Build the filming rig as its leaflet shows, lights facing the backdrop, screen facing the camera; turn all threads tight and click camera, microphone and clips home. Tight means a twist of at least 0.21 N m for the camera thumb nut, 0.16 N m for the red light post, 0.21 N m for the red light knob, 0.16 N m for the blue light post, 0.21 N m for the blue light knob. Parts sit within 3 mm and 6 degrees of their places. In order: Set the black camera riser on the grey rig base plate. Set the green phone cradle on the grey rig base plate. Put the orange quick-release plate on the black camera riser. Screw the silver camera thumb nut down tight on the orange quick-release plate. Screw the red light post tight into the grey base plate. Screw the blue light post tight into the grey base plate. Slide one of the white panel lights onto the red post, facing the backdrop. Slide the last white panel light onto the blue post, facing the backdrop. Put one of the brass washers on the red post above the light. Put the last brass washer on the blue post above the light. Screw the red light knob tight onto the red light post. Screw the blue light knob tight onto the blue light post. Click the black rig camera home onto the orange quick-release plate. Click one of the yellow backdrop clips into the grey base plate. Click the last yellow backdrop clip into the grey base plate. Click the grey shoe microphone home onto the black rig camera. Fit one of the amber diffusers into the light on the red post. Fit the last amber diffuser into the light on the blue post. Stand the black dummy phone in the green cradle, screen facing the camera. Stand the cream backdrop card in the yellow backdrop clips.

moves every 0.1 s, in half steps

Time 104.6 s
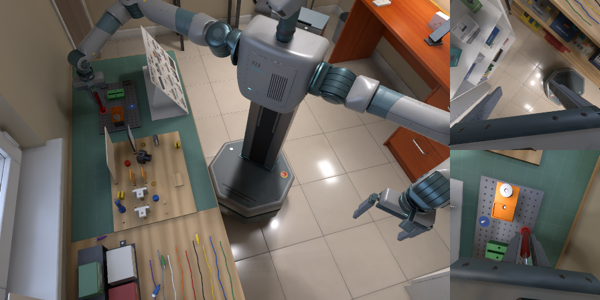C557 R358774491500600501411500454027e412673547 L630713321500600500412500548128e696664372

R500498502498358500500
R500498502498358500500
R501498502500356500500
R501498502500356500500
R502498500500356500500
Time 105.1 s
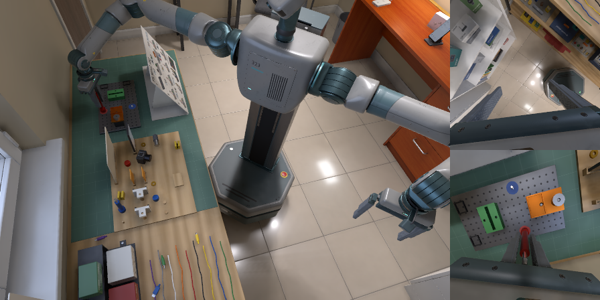C557 R358774491500600500486500401027e412673547 L630713321500600500412500548128e696664372

R502498500500358500500e498506501
R502498500500390500500
R502498500500436500500
hold
R501498502
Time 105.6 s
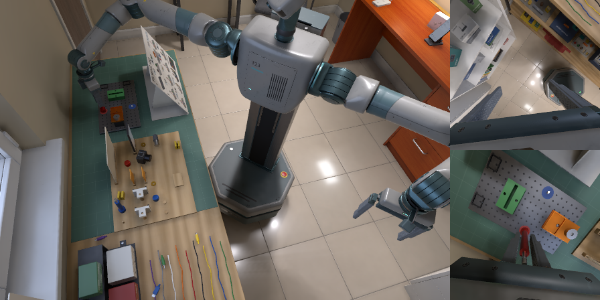C557 R358774490500600500562500422027e412674547 L630713321500600500412500548128e696664372

hold
hold
hold
R502498500500548500484
R501498502500594500500
R501498502500630500500
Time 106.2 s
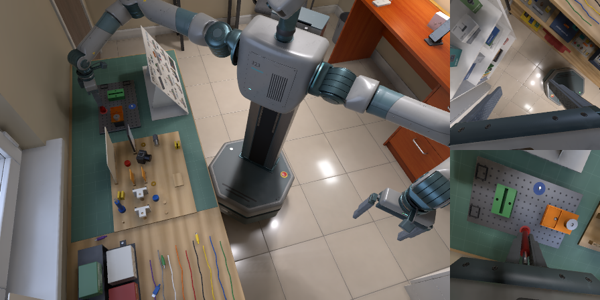C557 R358774491500600500534500406018e412673547 L630713321500600500412500548128e696664372

R502498500500640500500
R502498500500644500500
R502498500500644500500
R502498500500644500500
R502498500500644500500
